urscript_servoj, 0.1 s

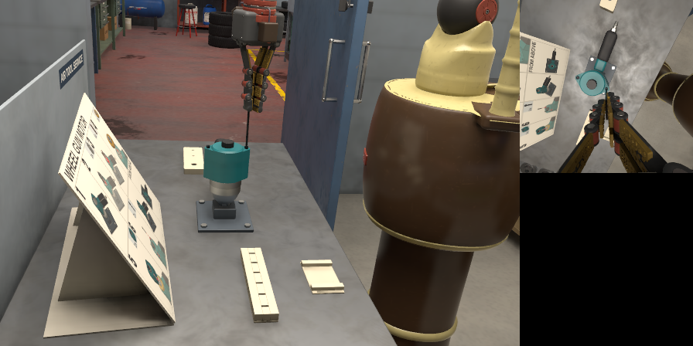R joints -26 5 35 101 0 38 -103, 478 221 273, 1 0 -100, -77 -64 -1, 3. Torso joints 409. Base. Camera 364 1201 527, 8 -92 -39, -99 -12 8
servoj([-0.4577, 0.0932, 0.6102, 1.7550, -0.0046, 0.6682, -1.8022])
rq_move(250)
set_torso([0.409])
set_base([0.000, 0.000, 0.0000])

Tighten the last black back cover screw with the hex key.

servoj([-0.4569, 0.0938, 0.6107, 1.7548, -0.0048, 0.6675, -1.8024])
rq_move(255)
set_base([0.000, 0.000, -0.0001])
